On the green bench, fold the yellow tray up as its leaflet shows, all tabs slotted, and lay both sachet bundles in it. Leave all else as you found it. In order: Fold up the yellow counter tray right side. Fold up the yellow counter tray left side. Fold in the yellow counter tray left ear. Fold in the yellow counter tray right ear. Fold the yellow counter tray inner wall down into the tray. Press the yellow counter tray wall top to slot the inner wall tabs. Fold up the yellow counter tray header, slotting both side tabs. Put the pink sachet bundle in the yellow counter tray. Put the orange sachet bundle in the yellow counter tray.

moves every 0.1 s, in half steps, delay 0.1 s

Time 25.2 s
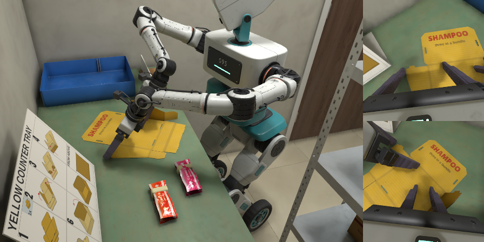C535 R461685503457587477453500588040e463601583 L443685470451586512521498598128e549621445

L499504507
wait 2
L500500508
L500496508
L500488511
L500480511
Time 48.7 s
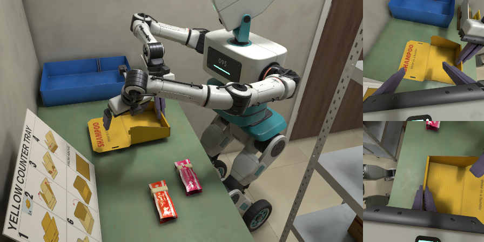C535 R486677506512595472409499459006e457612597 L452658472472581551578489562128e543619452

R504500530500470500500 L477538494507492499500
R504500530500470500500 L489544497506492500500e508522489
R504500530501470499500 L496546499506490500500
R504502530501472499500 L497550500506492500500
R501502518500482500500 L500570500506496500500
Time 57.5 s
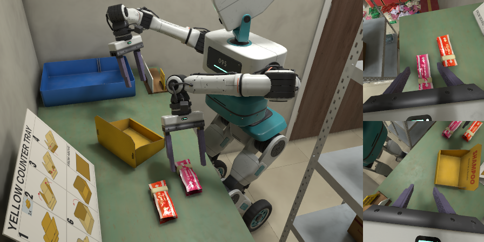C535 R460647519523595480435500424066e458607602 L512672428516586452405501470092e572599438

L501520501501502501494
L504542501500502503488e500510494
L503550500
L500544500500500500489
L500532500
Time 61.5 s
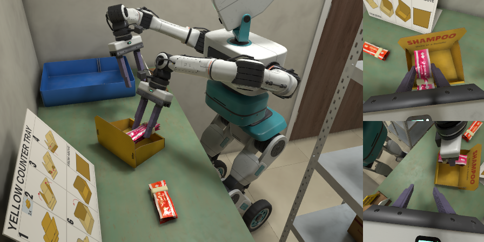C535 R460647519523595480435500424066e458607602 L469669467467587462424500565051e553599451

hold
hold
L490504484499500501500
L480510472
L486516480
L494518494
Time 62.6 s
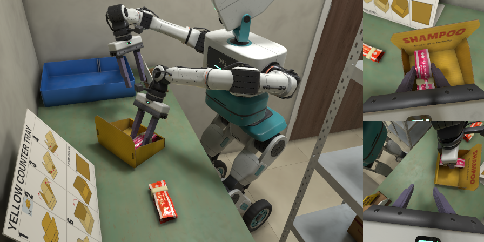C535 R460647519523595480435500424066e458608602 L466681463467586462424500565051e550605450

L501522501
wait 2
L500500500
hold
L500500500500500500515
hold
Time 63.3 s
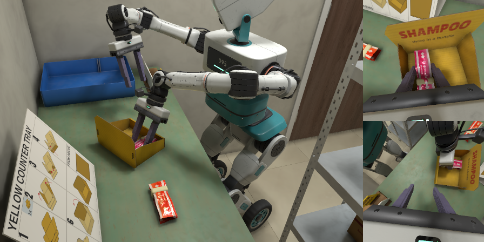C535 R460647519523595480435500424066e458607602 L466684463467586462424500565051e550606450

hold
hold
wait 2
L500496500
L500476500
L500452500
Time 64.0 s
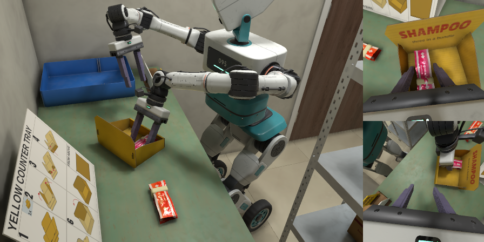C535 R460647519523595480435500424066e458608602 L466683463467586462424500565066e550605450

L500426500e514464506
L499406499500498500500e516456510
L501398499500492500500e511458517
L504400496503486500500e507462521
L511410475504476499500e508466517
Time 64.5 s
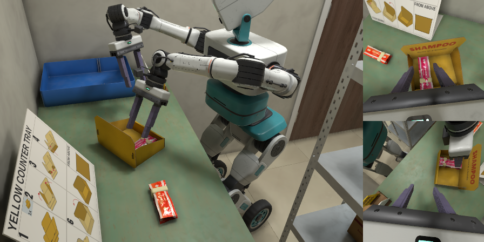C535 R460647519523595480435500424066e458608602 L467659463468586461422499562066e554595453

L521424450507466499500
L532456428507462499500
L540484409506462497500
L541498402506462497500
L541502402506462500526e521506479
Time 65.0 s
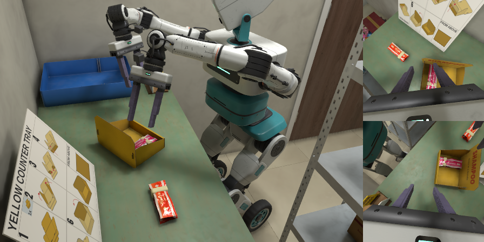C535 R460647519523595480435500424066e458607602 L474646445483589459406498534066e558593450

L541502402506462500500e520504483
L541500402504464499500
L541500405506464497500
L542502407507462499500
L540516409506462500500
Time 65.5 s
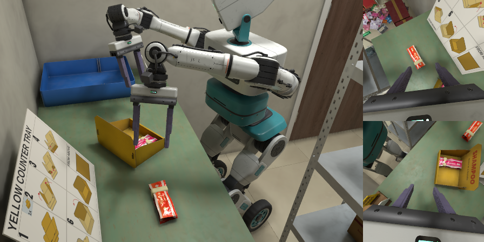C535 R460647519523595480435500424066e458607602 L486646418499592461400498499092e561596446

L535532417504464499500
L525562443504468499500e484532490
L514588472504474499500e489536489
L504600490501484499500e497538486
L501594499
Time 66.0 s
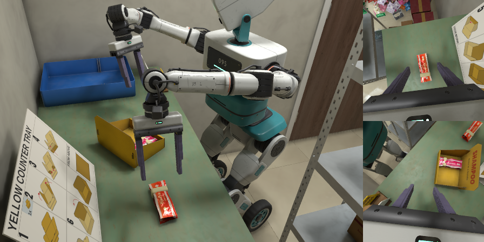C535 R460647519523595480435500424066e458607602 L493662403511594468405500469092e558606443

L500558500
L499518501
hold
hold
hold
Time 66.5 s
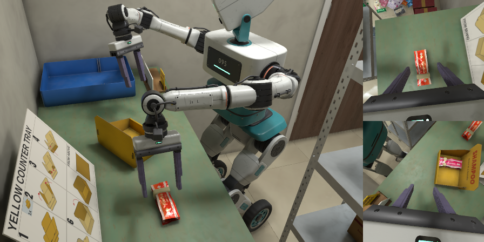C535 R460647519523595480435500424066e458607602 L493672403511594467405500468092e559609441

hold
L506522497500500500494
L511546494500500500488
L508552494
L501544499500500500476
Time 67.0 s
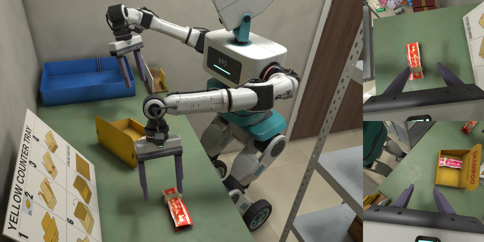C535 R460647519523595480435500424066e458607602 L494679402511594467405500468089e560612439

L499540501
L497546500501500501471
hold
hold
hold
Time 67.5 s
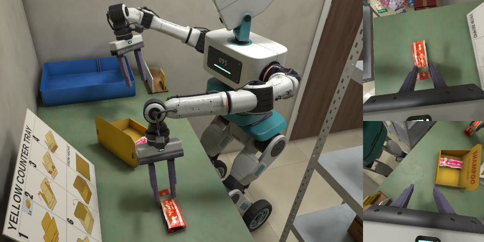C535 R461646520523595480435500424066e458607602 L495679402513593467405501468040e559612439

L494546497
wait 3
L499506496501500499500
hold
L496506496499500504500
hold
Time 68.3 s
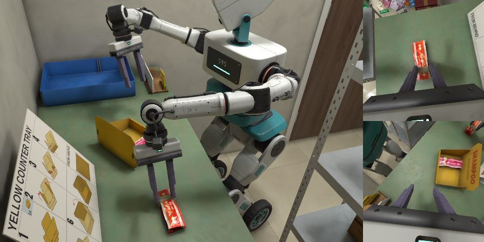C535 R460647519523595480435500424066e458608602 L495679402514593467405503468040e559613440

hold
hold
L499502499500500500500
hold
hold
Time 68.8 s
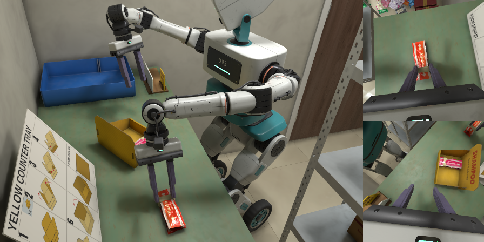C535 R460647519523595480435500424066e458607602 L495679402514593467405503468040e559613440

L500502500
L500500500500500500500
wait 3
L500500500500500500540
L500500500500500500540
L500500500500500500540
L500500500500500500540
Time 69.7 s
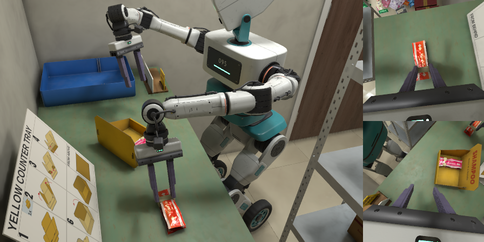C535 R460647519523595480435500424066e458607602 L495679402514593467405503468039e559612440

L500500500500500500540
L500500500500500500534
hold
hold
hold
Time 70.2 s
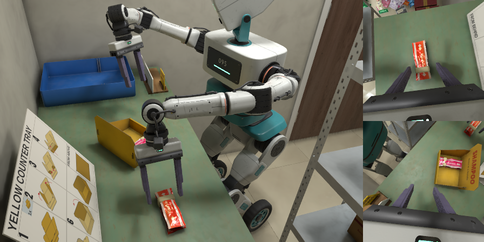C535 R460647519523595480435500424066e458607602 L495679402514593467405503468092e559612440

hold
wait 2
L497496500501500504500
L493476499501500510500
L493462496501502510500
L496472496
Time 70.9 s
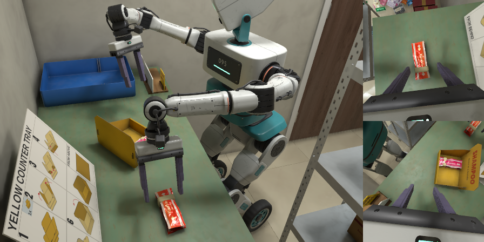C535 R460647519523595480435500424066e458607602 L494674402509594468405498468092e561610439

hold
hold
hold
L521506473500496497500
L538512450499494496494
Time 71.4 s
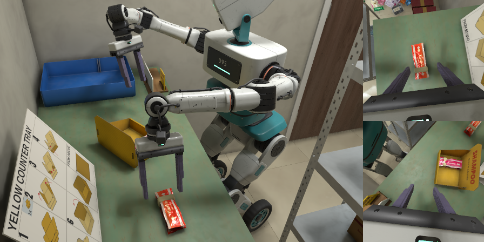C535 R460647519523595480435500424066e458607602 L495673399510594468405499468092e562611438

L528522463499496496500
L508532489499498499488
L500540500
L500542500500500500488
L500532500e499508499
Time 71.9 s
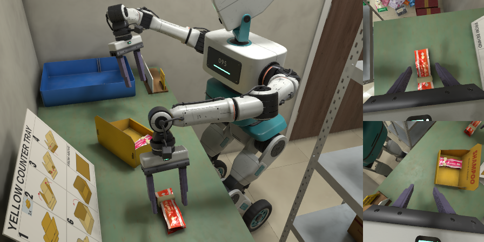C535 R460647519523595480435500424066e458607602 L499682394512594468406500465068e563615436

L500518500
hold
L500502500
L500500500500500500472
hold
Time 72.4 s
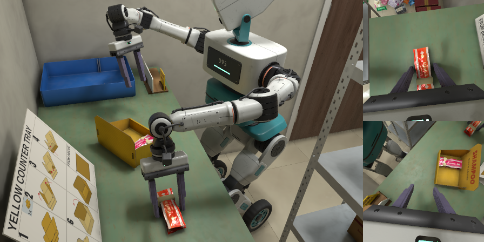C535 R460647519523595480435500424066e458607602 L499685394512594468406500466052e563616436

hold
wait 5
L500454500
L500408500
L499386501
L499392501500502500500e489454523
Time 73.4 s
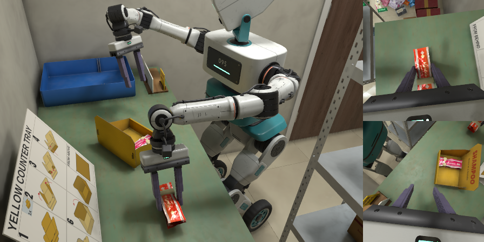C535 R460647519523595480435500424066e458607602 L499672394512594468406500466051e563610438

L499394501499512499500e493452524
L494396508499522499500e497456523
L482412533500526500500e499462521
L466436559500528500500e496466521
L456466581500528500500e493476518
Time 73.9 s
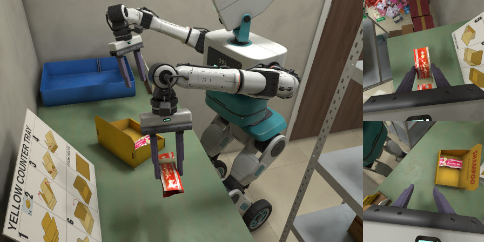C535 R460647519523595480435500424066e458607602 L496645400506594466402500482051e562598444

L451488592500528500500e490484516
L449500596500528500500e486490517
L449500596500528500500e482490521
L449500596500528500500e476492524
L449498596503528500500e475494528
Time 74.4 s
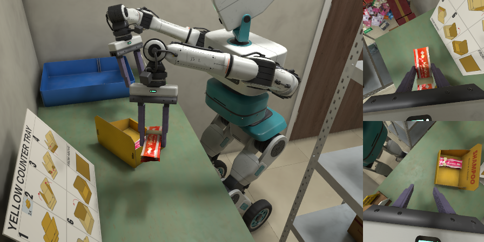C535 R460647519523595480435500424066e458607602 L482642425497594465400500509051e557595450

L449500596503528500500e469496531
L449500596500528500500e467496535
L449500596500528500500e466498540
L449500596501530501500e465500541
L449500596501530501500e465500547
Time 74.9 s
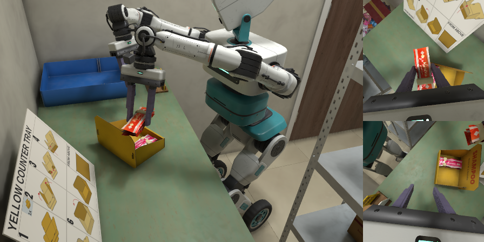C535 R460647519523595480435500424066e458607602 L468642452488594468407500536051e548594460

L451502595500528500500e463502551
L452512593500528500500e463508548
L455530585500528500500e470518538
L468562558500524503500e482526507
L483590531500520503500e493534479
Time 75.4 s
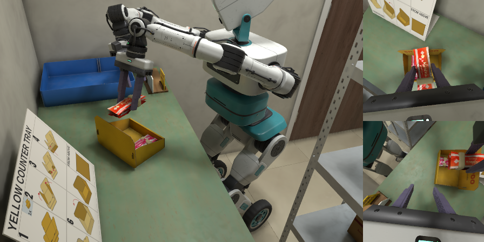C535 R460647519523595480435500424066e458607602 L456648477480594472420501559051e539598471

L496602510501512501500e497536469
L500598503
L500560500
L500520500
hold
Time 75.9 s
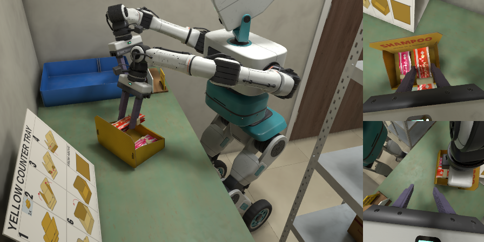C535 R460647519523595480435500424066e458607602 L454669479477594474424500565051e538605466

hold
hold
L489502486
L479508476499500499500
L484516482
L494518494500500500500
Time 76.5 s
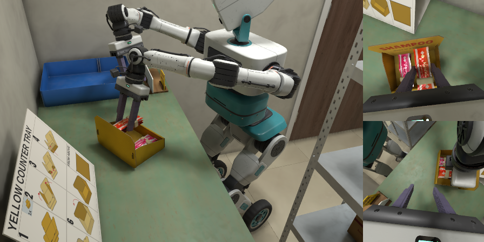C535 R460647519523595480435500424066e458607602 L451671476478594474424501565051e536608467

L500524500
L501536501
L501542501
L501540501
L501532501
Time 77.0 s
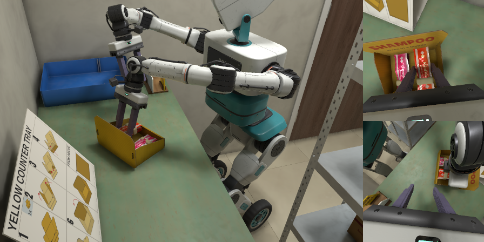C535 R460647519523595480435500424066e458607602 L451680476478594474424500565051e536612465

L500522500e499502501
L500510500e499500501
Le499500501
hold
hold
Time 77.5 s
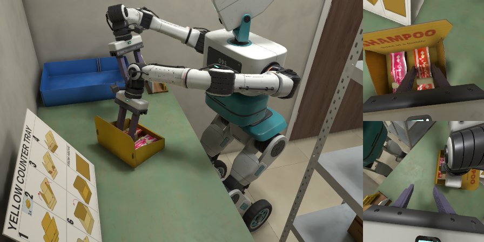C535 R460647519523595480435500424066e458608602 L451684476478594474424500565051e535613465

L500500500500500500515
hold
hold
hold
hold
hold
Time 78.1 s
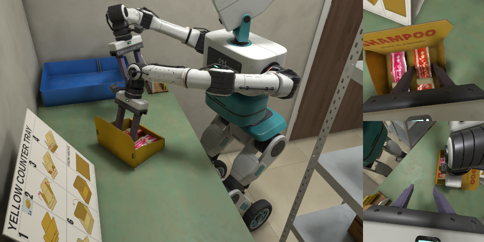C535 R460647519523595480435500424066e458608602 L451684476478594474424500565066e535613465

L500496500
L500476500
L500452500
L500428500
L501412499
L506404500e510454516
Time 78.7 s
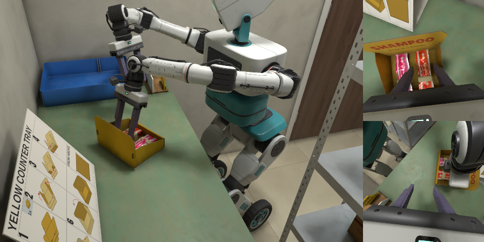C535 R460647519523595480435500424066e458608602 L451672476478594474424500565066e537607467

L517406500e516452510
L535416499e528454491
L555428496e541454473
L571436494
L574448494
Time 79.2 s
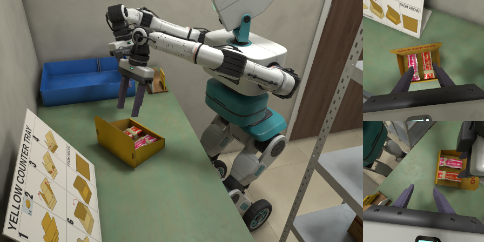C535 R460647519523595480435500424066e458607602 L461648476478594474424500565066e546594462

L547472496
hold
L501502501
hold
hold
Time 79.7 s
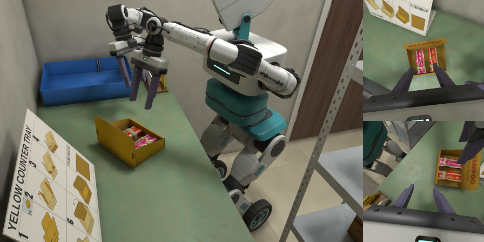C535 R460647519523595480435500424066e458607602 L469643475478594474424500565066e550591459

hold
hold
hold
hold
hold
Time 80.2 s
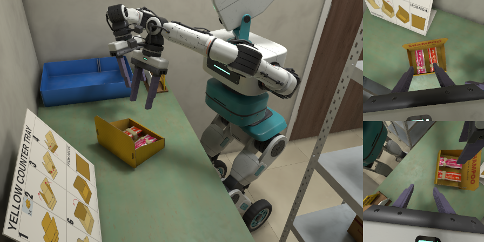C535 R460647519523595480435500424066e458607602 L469643475478594474424500565066e550592459

hold
hold
hold
hold
hold
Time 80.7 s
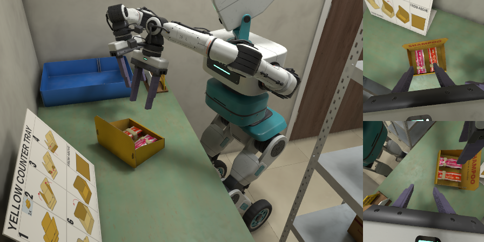C535 R460647519523595480435500424066e458607602 L469643475478594474424500565066e550592459

done
